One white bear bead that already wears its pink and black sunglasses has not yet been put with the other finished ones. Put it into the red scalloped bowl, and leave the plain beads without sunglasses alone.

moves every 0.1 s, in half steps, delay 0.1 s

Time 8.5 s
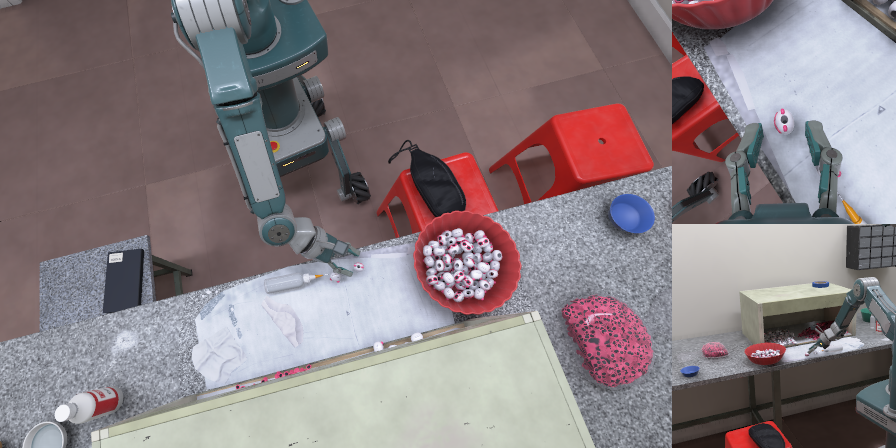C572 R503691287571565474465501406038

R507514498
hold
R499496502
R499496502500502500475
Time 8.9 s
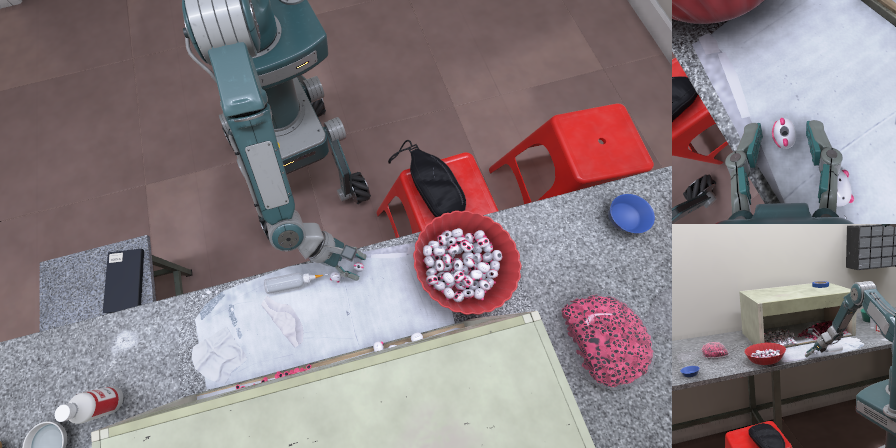C572 R505695286571565473465500406038

hold
hold
hold
hold
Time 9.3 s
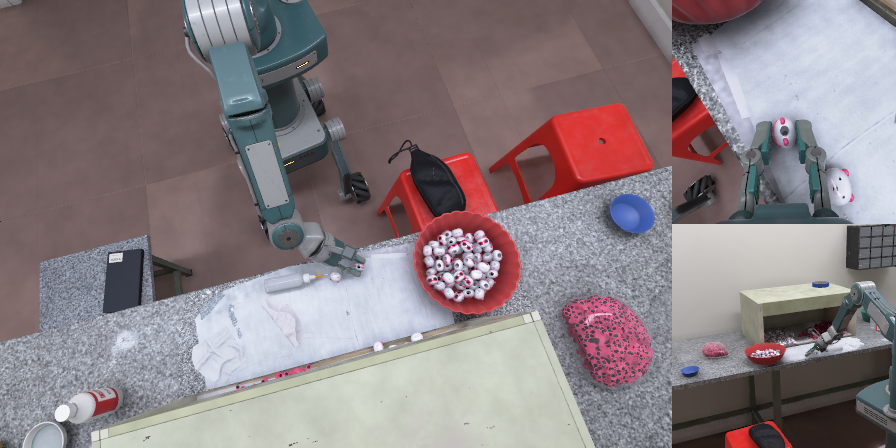C572 R505695286571565473464500407019

hold
R507478501500500500492
R517458501498502499500
R529434503498504499500
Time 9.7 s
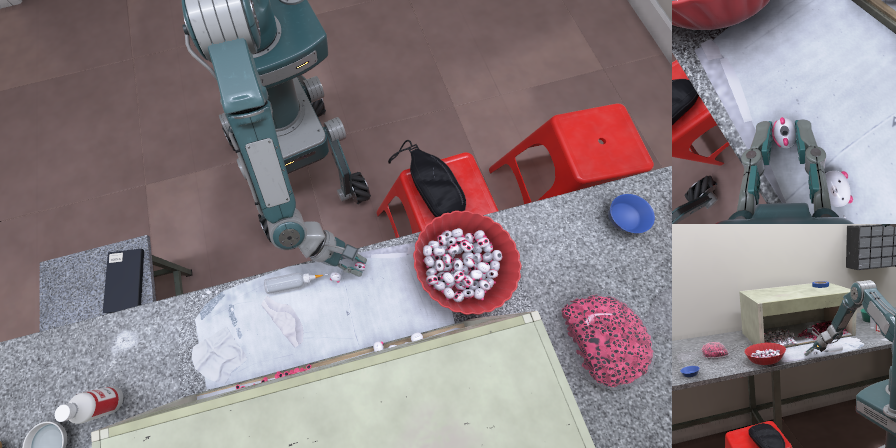C572 R506692286571565473464500407019

R540420502500506500500
R556420502500508500500
R568430502498510499500
R581450502498518499500
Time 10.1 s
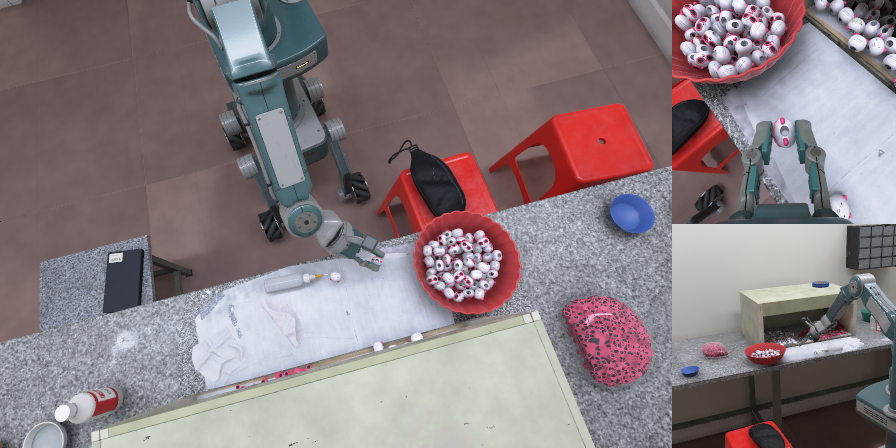C572 R517677287570564469459500409019

R591470503497528497500
R598484504498530496500
R598494504497528497500
R594502503497528497500
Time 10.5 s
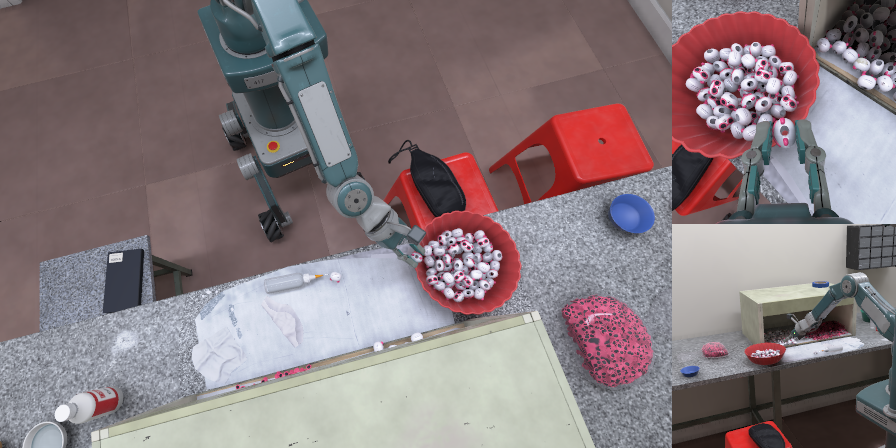C572 R537672287564563456443500418019

R587508502498528499500
R578522503498520499500
R568532502498510499500
R548536501498506499500
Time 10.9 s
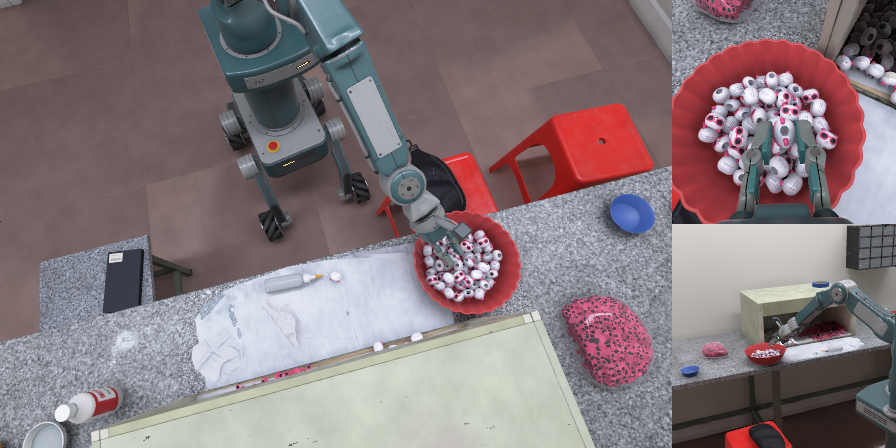C572 R555676287556562445430500429019

R531532500
R520526501
R509520502
R502510501
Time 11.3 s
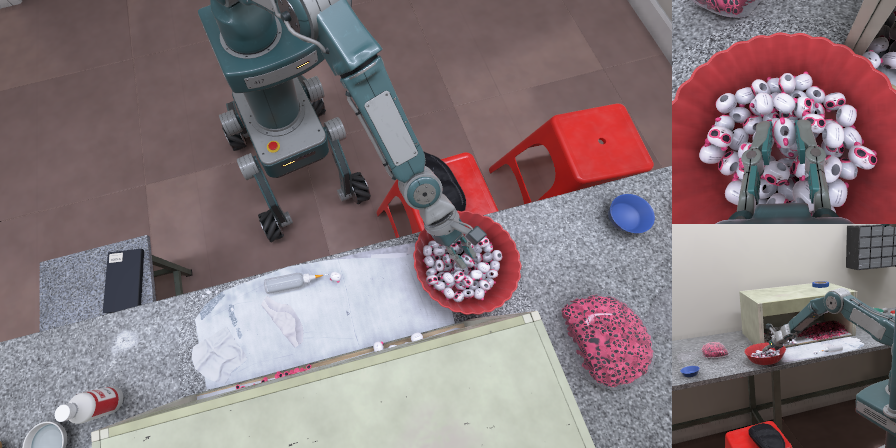C572 R563683287555561443428500430019

hold
hold
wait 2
R497496503500500500515
hold
